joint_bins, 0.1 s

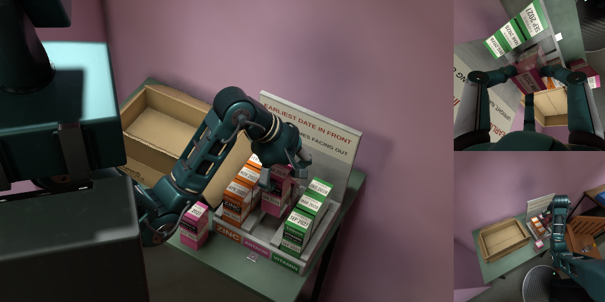R joints 65 19 122 -23 -96 -151, 227 -410 1006, 9 -16 -98, 23 96 -13, 50, tips 0 -34 152, 27 16 152, -30 17 152. Torso joints 722. Camera -524 -100 2002, 63 -17 -76, -22 -98 3

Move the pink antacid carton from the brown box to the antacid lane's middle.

129 126 122 130 134 130 60 128 128 128 129 127 128 128 128 128 128
